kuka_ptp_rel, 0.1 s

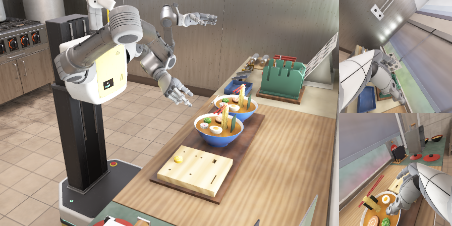R joints 121 38 -102 126 -119 99 23, 560 -68 225, 79 28 -55, 33 -94 -1, 64, tips 10 -4 134, 16 106 135, 7 47 80, -11 43 71. L joints 3 60 70 141 -132 97 -70, 402 522 417, 99 -11 -10, -11 -99 -2, 104, tips 9 10 133, 25 -112 135, 6 -113 135, -11 -113 131. Torso joints 562. Base. Camera 1031 -1149 762, -41 79 -46, 89 46 0

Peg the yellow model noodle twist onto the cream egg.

R: PTP_REL {A1 0.11, A2 0.08, A3 0.09, A4 0.15, A5 0.14, A6 0.08, A7 0.01}
R: GRIP(73.2)
L: PTP_REL {A1 -0.01, A2 -0.02, A3 0.05, A4 -0.01, A5 0.03, A6 -0.01, A7 -0.03}
